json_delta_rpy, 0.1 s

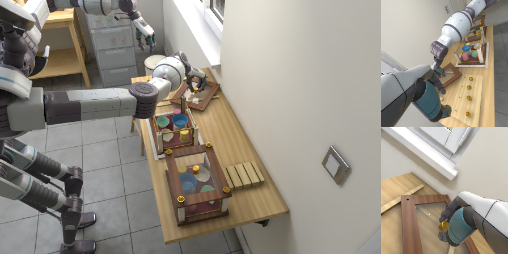R 862 276 48, 0 -1 -100, 99 10 0, 18, tips 21 36 153, 34 74 155, 8 75 154. L 621 461 236, -1 0 -100, -71 71 0, 19, tips 21 -31 153, 23 -86 155, 9 -55 93. Base. Camera 474 -1040 1067, 19 69 -70, 97 -25 1

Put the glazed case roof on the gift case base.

{"right": {"position": {"x": -3.3, "y": 1.4, "z": 7.6}, "rotation": {"roll": 0.0, "pitch": 0.0, "yaw": 1.2}, "grip": 0.02, "index": {"index_x": -0.1, "index_y": -1.0, "index_z": -0.5}}}
